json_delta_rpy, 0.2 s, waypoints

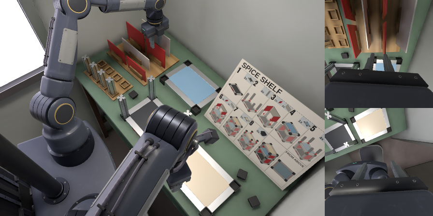R 302 -171 1146, 0 0 -100, 0 -100 0, 70. L 526 449 942, 0 0 -100, 98 22 0, 26. Base. Camera 211 -342 1746, 22 49 -85, 92 -40 0

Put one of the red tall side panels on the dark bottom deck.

{"right": {"position": {"x": -0.2, "y": 0.2, "z": -0.1}}, "left": {"position": {"x": 14.0, "y": 13.5, "z": -4.5}, "rotation": {"roll": 0.1, "pitch": 0.0, "yaw": 5.4}}, "base": {"forward": 0.1, "left": 0.3, "turn_left": 0.0}}
